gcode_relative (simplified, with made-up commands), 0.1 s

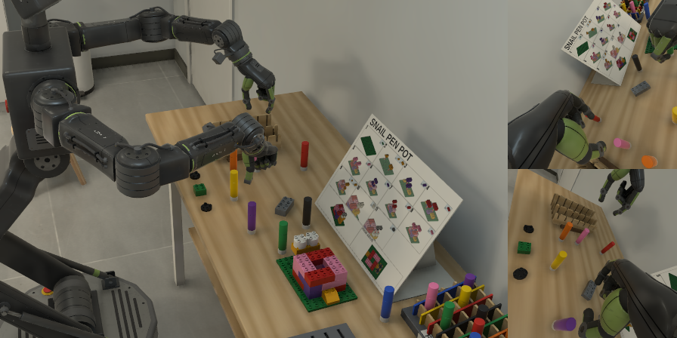R 505 -282 154, 1 0 -100, 58 81 0, 27, tips 16 18 106, 16 76 107, 7 44 74, -10 40 66, -21 39 59. L 589 -45 222, -1 0 -100, -79 61 1, 27, tips 15 -18 124, 15 -75 125, 6 -44 74, -10 -40 66, -21 -39 59. Base. Camera 57 -1713 1143, 25 80 -54, 96 -29 2

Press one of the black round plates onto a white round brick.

T1 G91 G1 X0.0 Y0.0 Z0.0 A-0.1 B0.0 C0.0 S27.1
T2 G91 G1 X0.0 Y0.0 Z0.0 A-0.1 B0.0 C0.0 S26.7
M100 (base) -5.5 11.5 1.0
